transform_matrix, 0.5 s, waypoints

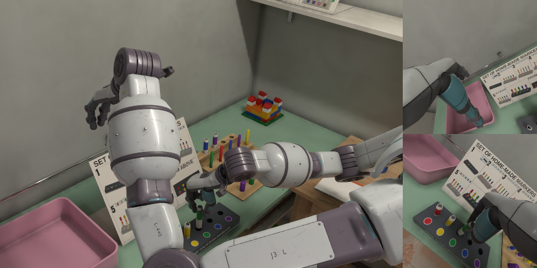R 623 99 124, -2 -2 -100, 99 12 -2, 6, tips 21 39 153, 24 74 155, 9 56 78. L 752 316 464, 0 0 -100, -100 0 0, 119, tips 22 14 152, 30 -130 154, 6 -130 154. Base. Camera 22 889 1050, 52 -67 -54, -77 -64 6
right matrix: -0.123 0.992 -0.016 0.623 0.992 0.123 -0.022 0.099 -0.020 -0.019 -1.000 0.124; gripper: 0.006; thumb: 0.021 0.039 0.153; index: 0.024 0.074 0.155; middle: 0.009 0.056 0.078
left matrix: 0.000 -1.000 -0.004 0.752 -1.000 0.000 0.001 0.316 -0.001 0.004 -1.000 0.464; gripper: 0.119; thumb: 0.022 0.014 0.152; index: 0.030 -0.130 0.154; middle: 0.006 -0.130 0.154
base: 0.000 0.000 0.000

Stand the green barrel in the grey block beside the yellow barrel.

right matrix: -0.123 0.992 -0.018 0.623 0.992 0.123 -0.013 0.099 -0.011 -0.019 -1.000 0.118; gripper: 0.000; thumb: 0.022 0.047 0.151; index: 0.025 0.065 0.152; middle: 0.009 0.055 0.079
left matrix: 0.000 -1.000 -0.003 0.752 -1.000 0.000 0.000 0.316 0.000 0.003 -1.000 0.465
